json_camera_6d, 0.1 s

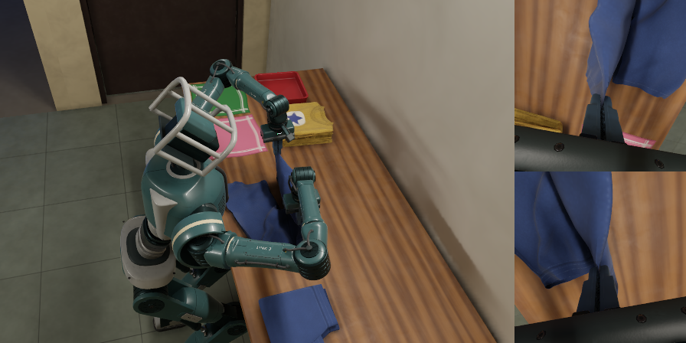R 143 161 1632, 3 70 72, 98 -17 13, 2. L 72 -74 1780, 2 69 73, -97 20 -16, 2. Base. Camera 1384, 5 -70 -71
{"right": {"position": [0.143, 0.161, 1.632], "rotation": [-0.208, -0.699, 0.685, 0.978, -0.166, 0.127], "gripper": 0.002}, "left": {"position": [0.072, -0.074, 1.780], "rotation": [0.249, 0.699, -0.671, -0.968, 0.196, -0.156], "gripper": 0.002}, "base": [0.000, 0.000, 0.000]}

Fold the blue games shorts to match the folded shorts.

{"right": {"position": [0.145, 0.161, 1.632], "rotation": [-0.209, -0.698, 0.685, 0.978, -0.167, 0.127], "gripper": 0.000}, "left": {"position": [0.075, -0.074, 1.780], "rotation": [0.249, 0.699, -0.671, -0.968, 0.197, -0.155], "gripper": 0.000}, "base": [-0.002, 0.000, 0.000]}
